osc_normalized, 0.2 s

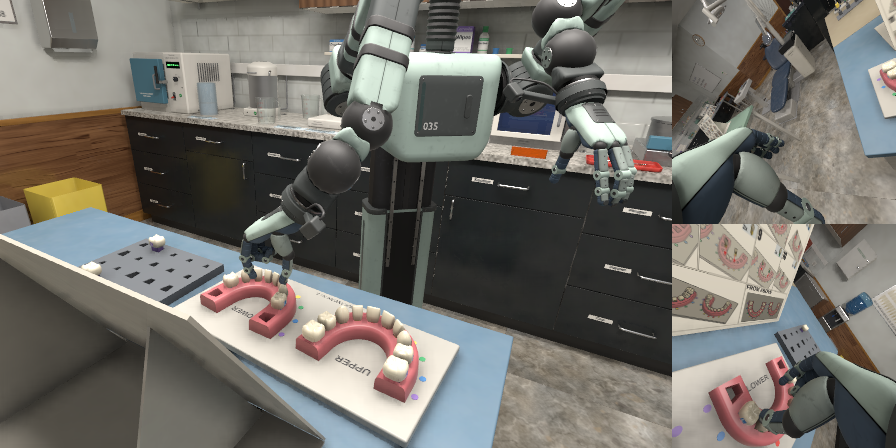R 406 -403 88, -1 -1 -100, -44 -90 1, 23, tips 12 15 104, 13 64 105, 6 37 62, -9 34 55. L 472 47 230, 0 0 -100, -100 0 0, 81, tips 13 10 103, 18 -89 104, 3 -89 105, -11 -90 102. Base. Camera 933 -408 395, -90 19 -39, 20 98 2

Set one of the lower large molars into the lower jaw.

[-0.102, -0.195, 0.048, -0.001, 0.000, 0.195, 0.43, 0.000, 0.000, 0.000, 0.000, 0.000, 0.000, 0.000, 0.000, 0.000, 0.000, 0.000, 0.000, 0.000, 0.000, 0.000, 0.000, 0.000, 0.000, -1.00, 0.000, 0.000, 0.000, 0.000, 0.000, 0.000, 0.000, 0.000, 0.000, 0.000, 0.000, 0.000, 0.000, 0.000, 0.000]
